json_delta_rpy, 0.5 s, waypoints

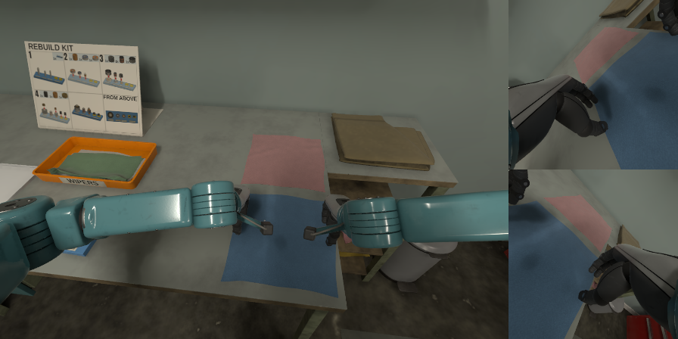R 482 -126 42, 0 0 -100, 100 -1 0, 43, tips 15 18 125, 21 76 126, 4 76 125. L 484 84 42, 0 0 -100, -100 0 0, 42, tips 15 -18 124, 21 -75 126, 4 -75 125. Base. Head 7 45. Camera 159 10 540, 71 9 -70, 12 -99 0

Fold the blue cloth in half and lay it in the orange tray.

{"right": {"position": {"x": -4.1, "y": 0.3, "z": -25.7}, "rotation": {"roll": 0.0, "pitch": 0.0, "yaw": 0.1}, "grip": 0.45, "thumb": {"thumb_x": 0.1, "thumb_y": -0.3, "thumb_z": 0.0}, "index": {"index_x": 0.0, "index_y": 0.1, "index_z": 0.0}, "middle": {"middle_x": 0.0, "middle_y": 0.1, "middle_z": 0.0}}, "left": {"position": {"x": -4.1, "y": 0.0, "z": -26.1}, "rotation": {"roll": 0.0, "pitch": 0.1, "yaw": 0.0}, "thumb": {"thumb_x": 0.1, "thumb_y": 0.1, "thumb_z": 0.0}, "index": {"index_x": 0.0, "index_y": -0.1, "index_z": 0.0}, "middle": {"middle_x": 0.0, "middle_y": -0.1, "middle_z": 0.0}}, "base": {"forward": 0.0, "left": 0.2, "turn_left": 0.0}, "head": {"pan": 0.1, "tilt": 0.0}}
